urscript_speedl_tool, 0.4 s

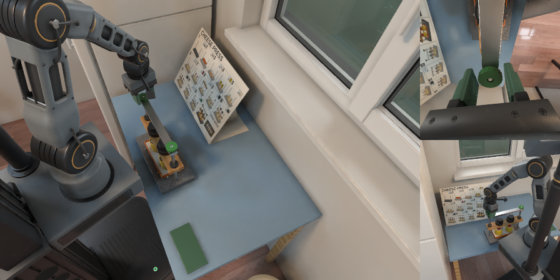R -211 706 696, 0 100 0, -76 0 -65, 44. Base. Camera 965, 2 81 59, 100 -3 0

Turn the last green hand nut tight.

speedl(in_tool([0.000, 0.000, 0.000, 0.00, 0.00, -2.13]), a=5)
rq_move(136)
set_base([0.000, 0.000, 0.000])
